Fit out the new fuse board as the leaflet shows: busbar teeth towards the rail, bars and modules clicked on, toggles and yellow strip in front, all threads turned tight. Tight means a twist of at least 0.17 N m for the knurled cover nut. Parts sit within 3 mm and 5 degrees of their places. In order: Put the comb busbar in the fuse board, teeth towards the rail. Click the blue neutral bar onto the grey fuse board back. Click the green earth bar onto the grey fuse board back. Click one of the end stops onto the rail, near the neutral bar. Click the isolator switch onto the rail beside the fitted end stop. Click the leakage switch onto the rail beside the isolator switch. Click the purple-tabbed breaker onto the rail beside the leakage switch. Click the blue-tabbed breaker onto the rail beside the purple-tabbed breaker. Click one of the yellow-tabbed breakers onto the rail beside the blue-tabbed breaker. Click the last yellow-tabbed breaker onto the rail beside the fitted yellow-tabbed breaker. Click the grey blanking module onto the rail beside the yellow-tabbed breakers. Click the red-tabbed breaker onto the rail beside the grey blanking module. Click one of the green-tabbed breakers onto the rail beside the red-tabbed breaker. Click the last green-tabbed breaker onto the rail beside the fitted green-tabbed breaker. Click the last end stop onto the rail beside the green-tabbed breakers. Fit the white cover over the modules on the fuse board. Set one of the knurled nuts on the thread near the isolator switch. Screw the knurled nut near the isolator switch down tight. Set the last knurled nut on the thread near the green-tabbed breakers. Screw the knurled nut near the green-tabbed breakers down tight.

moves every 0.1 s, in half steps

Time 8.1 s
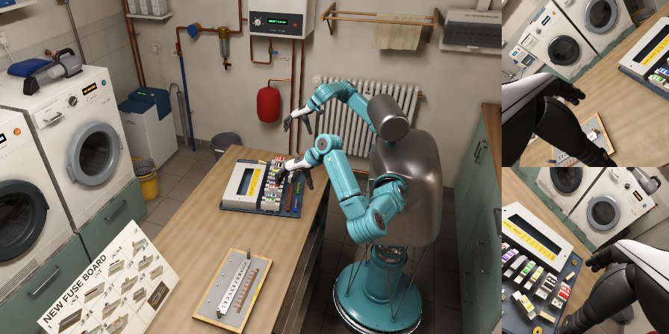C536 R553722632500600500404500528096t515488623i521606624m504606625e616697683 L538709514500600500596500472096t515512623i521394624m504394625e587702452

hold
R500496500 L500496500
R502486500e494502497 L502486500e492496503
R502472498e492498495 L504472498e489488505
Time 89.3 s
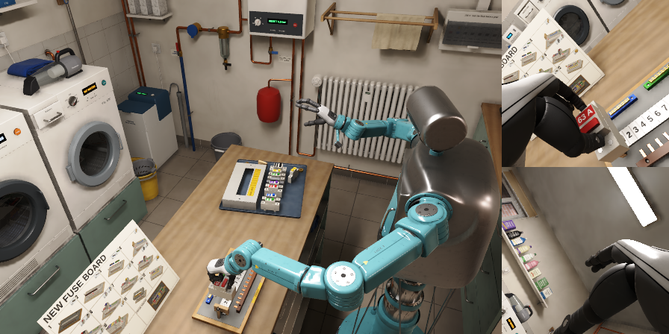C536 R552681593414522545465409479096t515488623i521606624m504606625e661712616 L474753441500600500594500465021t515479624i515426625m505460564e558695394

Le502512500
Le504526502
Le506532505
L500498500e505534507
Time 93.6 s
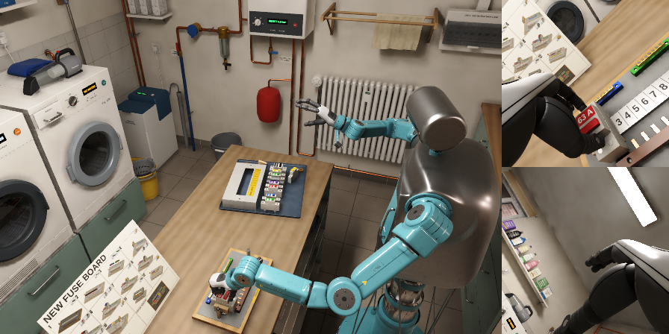C536 R552681594414522545465409479096t515488623i521606624m504606625e661712616 L474771442501600502593500464021t515480624i515427625m505460564e564725408

hold
Lt503467489i504532488
L500498500t501488498i501512498
Lt500501500i501500500
L500492498t501501500i502499500
L500466498t501501500i501499500
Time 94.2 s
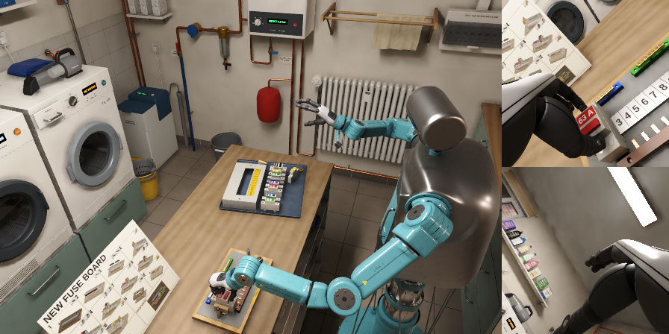C536 R552681593414522545465409479096t515488623i521606624m504606625e661712616 L474770442501600502593500463025t515482624i515424625m505460564e564725408

L502440502500496500500t500502500i500499500
L510432523500480500500t500506500i500495500m500500502
L517442548498460500500t500508500i500492500m501499505
L526468577498450500500t500505500i500495500m501498507
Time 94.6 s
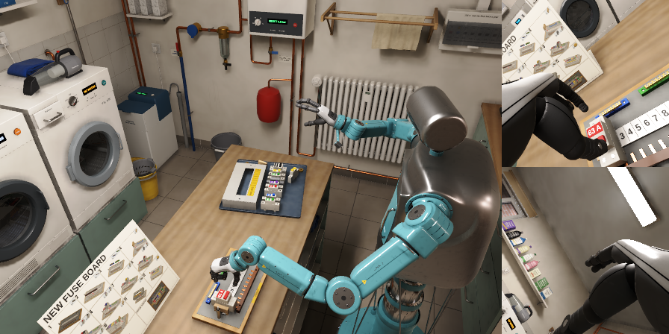C536 R552681593414522545465409479096t515488623i521606624m504606625e661712616 L477757449500600501598500483034t515488624i515419625m506459567e563724408

L532488594498446500500m501498507
L532506594500444500500
L529516586500446500500m500499503
L523520569498456500500t500499500m500499502
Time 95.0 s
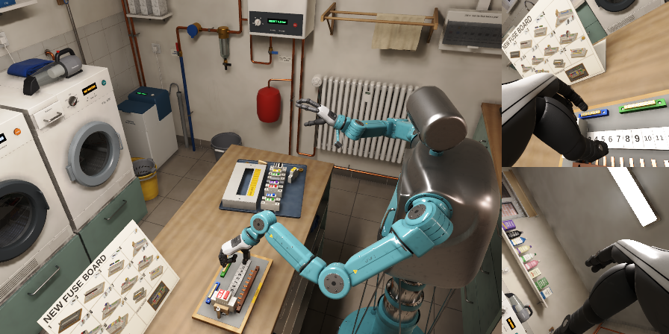C536 R552681593414522545465409479096t515488623i521606624m504606625e661712616 L483759468500600501598500522036t515489624i515418625m506457573e562729424

L517518550498468500500
L509512525498484500500
L503504508500494500500
hold
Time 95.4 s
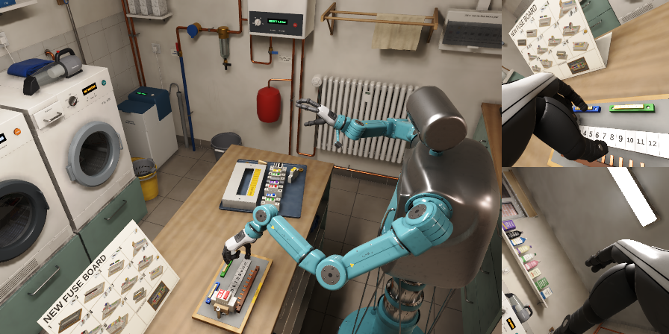C536 R552681593414522545465409479096t515488623i521606624m504606625e661712616 L485761473500600500594500533036t515488624i515418625m506457574e561730432

hold
B500499499
B502494495
B504485486
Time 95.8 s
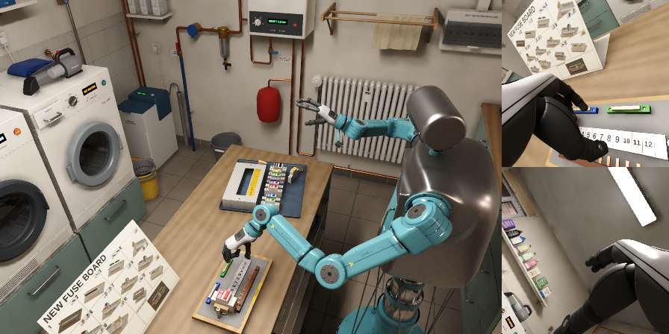C536 R554680596414522546465409479096t515488623i521606624m504606625e662712617 L485761476500600501595500532036t515488624i515418625m506457574e561730434

B506474476
B508464467
B510455459
B512448452
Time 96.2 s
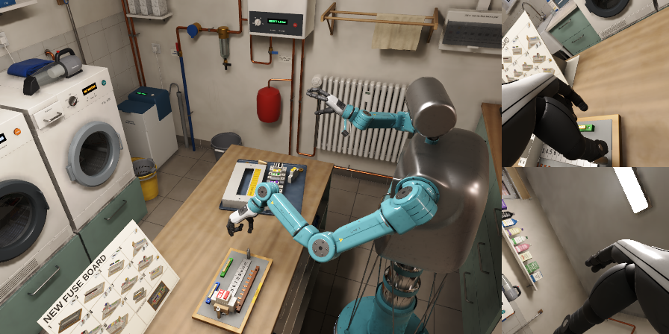C536 R569680624420522556463409483096t515488623i521606624m504606625e677712631 L488761512500600501598500521036t515488624i515418625m506457574e559730458

B513442448
B513438444
B513436442
B513437442
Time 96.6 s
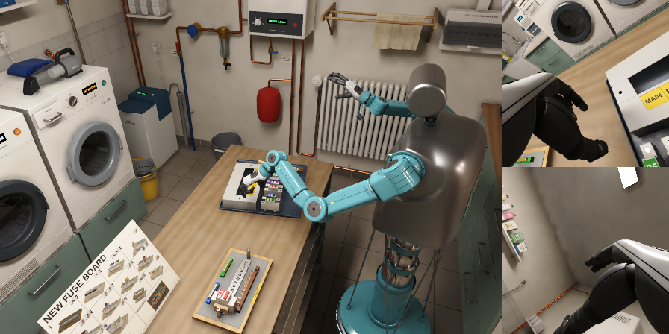C536 R600681664431522569461409490096t515488623i521606624m504606625e707712652 L500761569500600500600500504036t515488624i515418625m506457574e561730502

B512439444
B512443448
B511449453
B509457460
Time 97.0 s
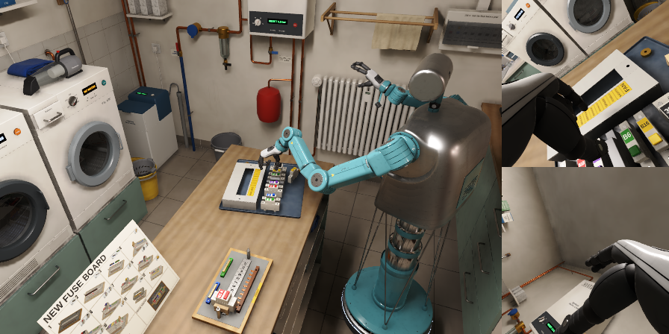C536 R633681695442522578460409496096t515488623i521606624m504606625e738712666 L520761616500600500599500488036t515488624i515418625m506457574e569730542

B508465468
B506475477
B504485486
hold
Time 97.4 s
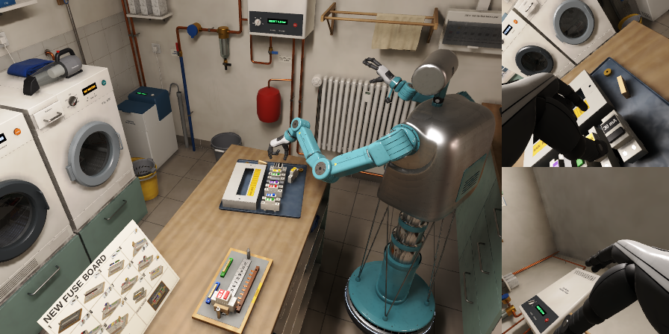C536 R648681706447522582460409499096t515488623i521606624m504606625e753712671 L530761634500600500598500482036t515488624i515418625m506457574e576730561

hold
L502538504t500501500i500499500 B500500500
L506570515500502500500
L508572515
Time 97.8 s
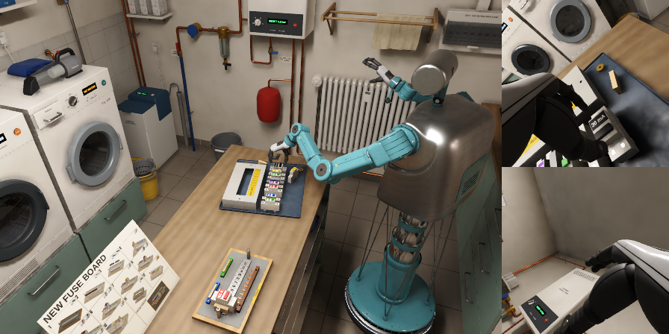C536 R648681706447522582460409499096t515488623i521606624m504606625e753712671 L530770636500600500598500481036t515489624i515418625m506457574e578731561

L504554504
L500530498
L500510498
hold
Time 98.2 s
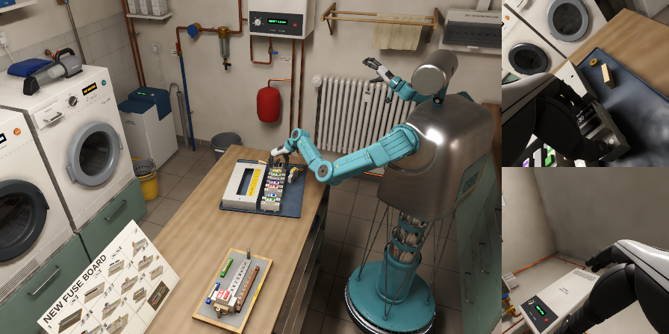C536 R648681706447522582460409499096t515488623i521606624m504606625e754712671 L531776635500600500598500481037t515489624i515418625m506457574e580733562

L500500500
Lt500497500i500503500
L500500502t500495500i500505500
L500500504
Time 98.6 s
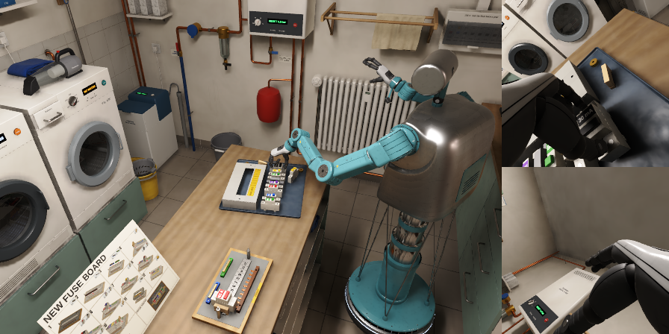C536 R648681706447522582460409499096t515488623i521606624m504606625e754712672 L531776636500600500598500481032t515486624i515421625m506457574e580733562

Lt500496500i500505500
Lt500496500i500504500
L500500500i500504500
Lt500496500i500504500
Lt500493499i500507499
Lt502476494i503524494m500500498
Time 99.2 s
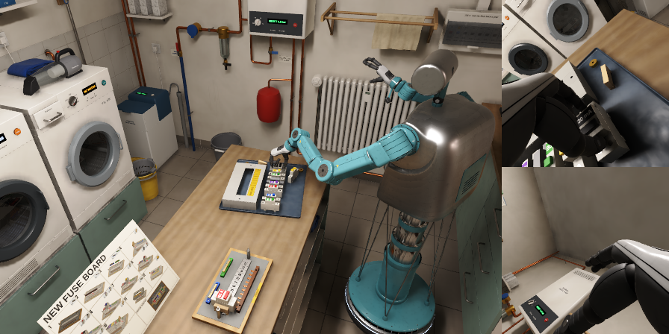C536 R648681706447522582460409499096t515488623i521606624m504606625e754712672 L531776636500600500598500481025t515482624i515426625m506457574e580733562

Lt504461486i505538485m500500497
Lt505457483i506542482m500500497
Lm499504493
Lm499503493
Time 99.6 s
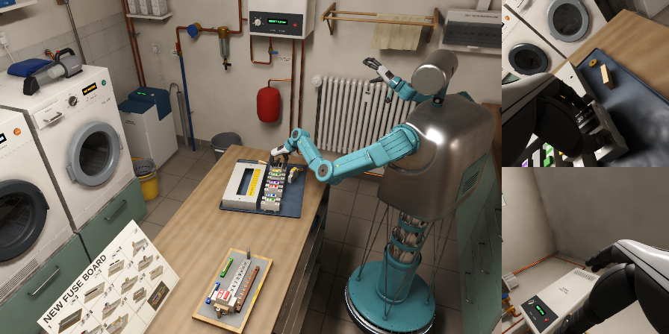C536 R648681706447522582460409499096t515488623i521606624m504606625e754712672 L531776636500600500598500481022t515479624i517426625m506459568e580733562

hold
hold
Lm500500499
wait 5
L500470500
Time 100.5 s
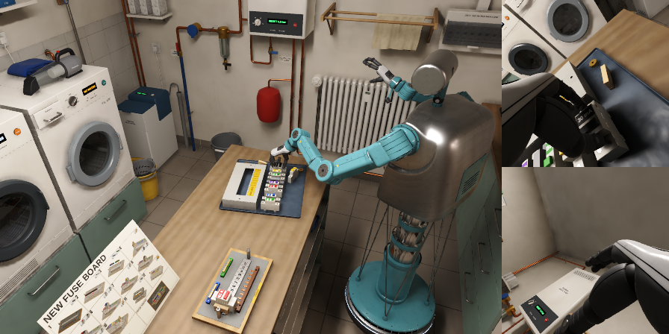C536 R648681706447522582460409499096t515488623i521606624m504606625e754712672 L531776636500600500598500481021t515479624i516426625m505460564e580733562

L500438500
L500410502
L498400498500502500500
L485410486500516500500
